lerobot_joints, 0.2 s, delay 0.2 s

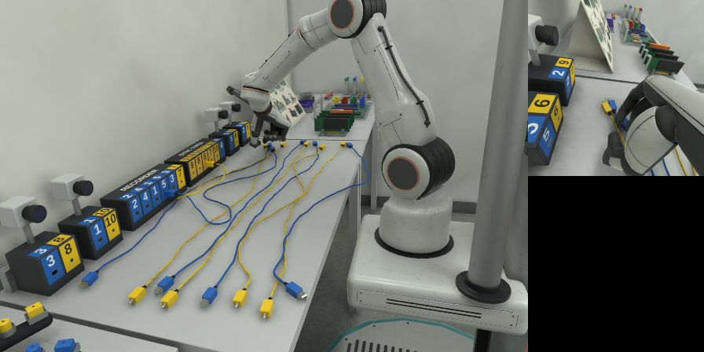R joints 29 21 102 -66 50 110, 586 -426 32, 35 -13 -93, -33 -94 1, 7, tips 24 46 154, 25 88 157, 9 61 105, -14 57 94, -30 55 85. Torso joints 344. Base. Camera 86 826 429, 35 -87 -36, -94 -34 -8
{"j1.pos": 29.4, "j2.pos": 20.6, "j3.pos": 101.6, "j4.pos": -66.3, "j5.pos": 50.2, "j6.pos": 109.9, "grip.pos": 5, "thumb_x.pos": 24.5, "thumb_y.pos": 46.1, "thumb_z.pos": 154.3, "index_x.pos": 25.2, "index_y.pos": 87.8, "index_z.pos": 156.5, "middle_x.pos": 8.8, "middle_y.pos": 61.4, "middle_z.pos": 105.1, "ring_x.pos": -14.0, "ring_y.pos": 57.0, "ring_z.pos": 94.2, "little_x.pos": -30.0, "little_y.pos": 55.4, "little_z.pos": 84.7, "t1.pos": 344.2, "forward.pos": 0.0, "left.pos": 0.0, "turn_left.pos": 0.0}

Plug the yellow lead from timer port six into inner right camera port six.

{"j1.pos": 26.8, "j2.pos": 28.3, "j3.pos": 90.4, "j4.pos": -68.8, "j5.pos": 69.7, "j6.pos": 114.4, "grip.pos": 6, "thumb_x.pos": 24.3, "thumb_y.pos": 46.1, "thumb_z.pos": 154.4, "index_x.pos": 25.4, "index_y.pos": 87.3, "index_z.pos": 156.9, "middle_x.pos": 8.9, "middle_y.pos": 61.7, "middle_z.pos": 104.6, "ring_x.pos": -14.0, "ring_y.pos": 57.1, "ring_z.pos": 93.5, "little_x.pos": -29.6, "little_y.pos": 55.3, "little_z.pos": 84.9, "t1.pos": 344.2, "forward.pos": -0.1, "left.pos": 0.0, "turn_left.pos": 0.0}
